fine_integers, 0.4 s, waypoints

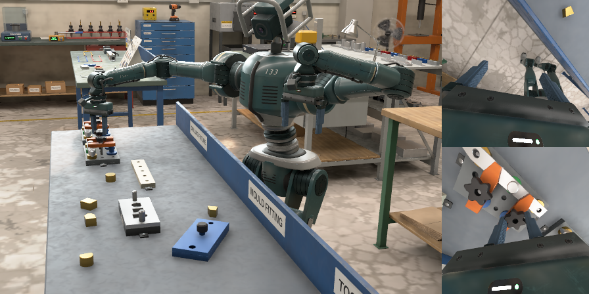R 407 -597 98, 0 0 -100, 40 -92 0, 38. L 339 359 285, 0 0 -100, 0 -100 0, 110. Base. Camera 1629 1293 666, -69 -67 -27, -70 71 2
40659,-59749,9800,-30713,-6408,-34,3785,33917,35864,28483,31407,31,10,11000,0,0,0

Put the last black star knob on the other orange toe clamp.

40644,-59752,9819,-31022,-4762,-174,2785,33900,35852,28502,31408,27,18,11000,9,12,1
